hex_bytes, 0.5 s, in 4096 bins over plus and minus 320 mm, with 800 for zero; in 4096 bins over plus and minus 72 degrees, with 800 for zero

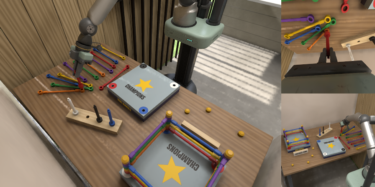R -317 534 611, -38 83 -41, 74 0 -68, 10. Base. Camera 654, -2 74 67, 100 2 0

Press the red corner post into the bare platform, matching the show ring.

7B67FE78A800800800FF6800800800
